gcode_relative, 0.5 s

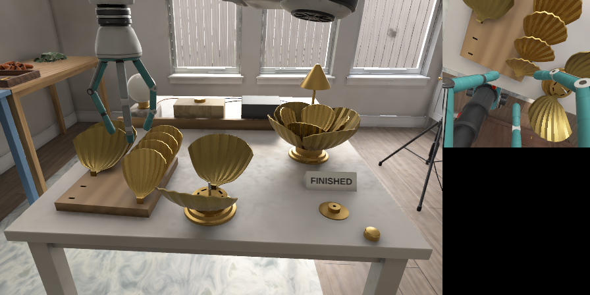R 419 -155 186, -4 1 -100, -23 -97 0, 68, tips 0 -40 200, 35 21 200, -36 21 200. Base. Camera -160 -340 418, 90 -1 -43, -2 -100 -1

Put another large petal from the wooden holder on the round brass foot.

G91 G1 X94.7 Y63.6 Z-14.2 A1.2 B-0.8 C47.8 S68.0
